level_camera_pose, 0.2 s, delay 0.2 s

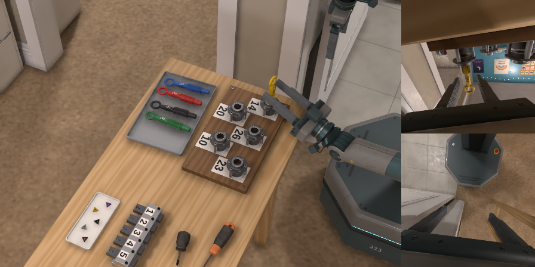R 459 1571 1637, 0 100 0, -43 0 -90, 128. L 215 1455 1314, -74 -23 63, -65 1 -76, 52. Camera 2353, 0 78 62, 100 0 0
R615893659500600500457500410128 L554864578426477563435501424052

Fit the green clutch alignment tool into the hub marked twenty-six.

L553856579421489560440502420052
